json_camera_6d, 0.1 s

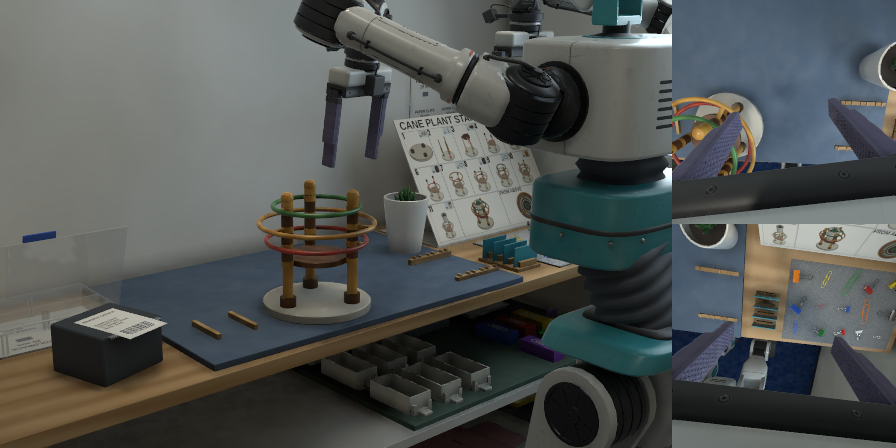R 377 -225 1897, 0 97 25, 78 -15 61, 128. L 28 -127 1730, -11 94 32, 65 -17 74, 114. Base. Camera 552, 0 -97 -25
{"right": {"position": [0.377, -0.225, 1.897], "rotation": [-0.626, -0.196, 0.755, 0.780, -0.152, 0.607], "gripper": 0.128}, "left": {"position": [0.028, -0.127, 1.730], "rotation": [-0.752, -0.291, 0.592, 0.650, -0.174, 0.740], "gripper": 0.114}, "base": [0.000, 0.000, 0.000]}

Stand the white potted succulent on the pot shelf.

{"right": {"position": [0.377, -0.225, 1.897], "rotation": [-0.626, -0.195, 0.755, 0.780, -0.151, 0.608], "gripper": 0.128}, "left": {"position": [0.052, -0.123, 1.776], "rotation": [-0.772, -0.301, 0.559, 0.623, -0.187, 0.760], "gripper": 0.114}, "base": [0.000, 0.000, 0.000]}
